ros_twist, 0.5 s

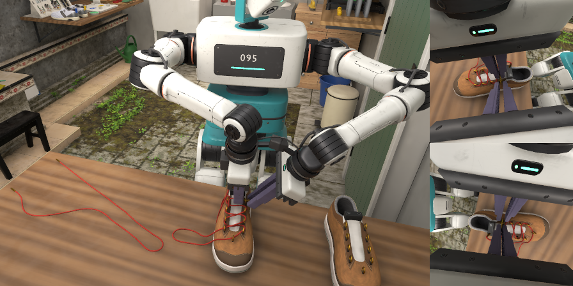R 470 10 114, -24 0 -97, 97 1 -24, 4. L 467 48 106, -21 -53 -82, -97 -1 25, 10. Base. Camera 1118 31 695, -83 -11 -54, -14 99 1

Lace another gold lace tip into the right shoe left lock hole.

right_twist: {linear: {x: -0.001, y: 0.005, z: -0.005}, angular: {x: 0.11, y: 0.02, z: -0.02}}
right_gripper: {position: 0.000}
left_twist: {linear: {x: -0.001, y: -0.002, z: -0.005}, angular: {x: 0.11, y: 0.00, z: -0.02}}
left_gripper: {position: 0.010}
cmd_vel: {linear: {x: 0.000, y: 0.000}, angular: {z: 0.000}}
